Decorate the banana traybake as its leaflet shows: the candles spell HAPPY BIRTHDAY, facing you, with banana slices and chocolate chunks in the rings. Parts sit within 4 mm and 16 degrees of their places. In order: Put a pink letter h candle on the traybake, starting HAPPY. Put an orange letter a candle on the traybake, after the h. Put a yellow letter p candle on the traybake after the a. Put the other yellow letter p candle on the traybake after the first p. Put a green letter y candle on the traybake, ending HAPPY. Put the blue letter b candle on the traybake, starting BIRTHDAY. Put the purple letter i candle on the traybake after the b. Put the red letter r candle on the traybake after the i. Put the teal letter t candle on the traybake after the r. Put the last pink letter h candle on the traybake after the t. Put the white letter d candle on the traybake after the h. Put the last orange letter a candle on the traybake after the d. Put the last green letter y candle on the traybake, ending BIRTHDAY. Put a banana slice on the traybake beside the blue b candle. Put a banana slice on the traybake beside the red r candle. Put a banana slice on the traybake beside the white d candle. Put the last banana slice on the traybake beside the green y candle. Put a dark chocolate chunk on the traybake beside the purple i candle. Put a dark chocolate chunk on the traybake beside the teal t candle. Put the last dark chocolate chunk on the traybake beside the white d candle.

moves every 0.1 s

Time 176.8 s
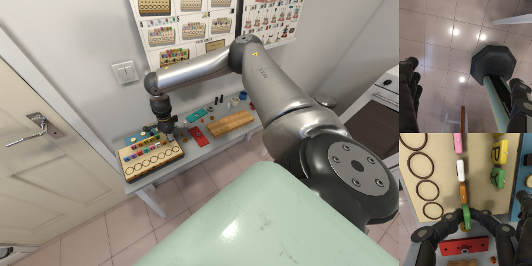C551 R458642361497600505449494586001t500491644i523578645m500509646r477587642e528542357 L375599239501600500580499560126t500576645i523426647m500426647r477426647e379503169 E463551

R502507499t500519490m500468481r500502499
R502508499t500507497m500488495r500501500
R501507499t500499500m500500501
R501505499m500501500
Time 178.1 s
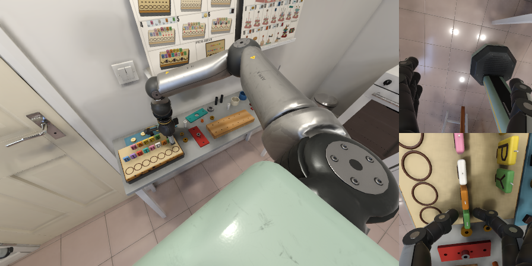C551 R458646360497600505449494586020t500480645i523598633m500518646r477597634e527544357 L375599240501600500580499560126t500576645i523426647m500426647r477426647e379503169 E463551

R501482500t500492500m500508500r500505496
R494471501501496500500i500502498r500505496
R472469504502484500500e474480493
R451476508504471499500m500501500e452481487
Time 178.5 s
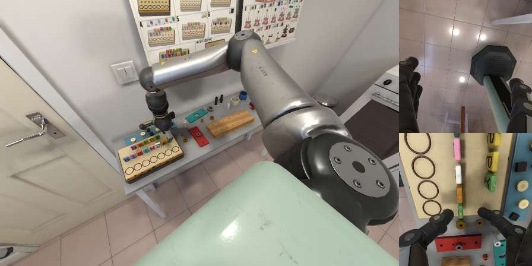C551 R452636361496600506440493580035t500473645i523601630m500526646r477602629e523538356 L375599239501600500580499560126t500576645i523426647m500426647r477426647e378503169 E463551

R440488511507461498500i500502498e440487481
R438499511508454497500i500503497
R441505510509451496500
R445512510509451495500
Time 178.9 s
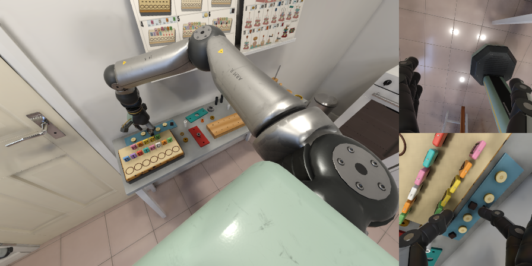C551 R426635366495599513404491525036t500473645i523601631m500526646r477603629e499535346 L375599240501600500580499560126t500576645i523426647m500426647r477426647e379503169 E463551

R448525510509455495500
R454534509508463495500
R470535505506474497500
R487528502504485499500
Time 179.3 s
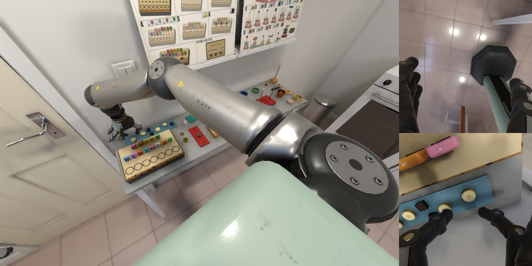C551 R407647370493598520405499470036t500473645i523601631m500526646r477603629e478547331 L375599240501600500580499560126t500576645i523426647m500426647r477426647e380503169 E463551

R499516501e493520495
hold
hold
R502500499
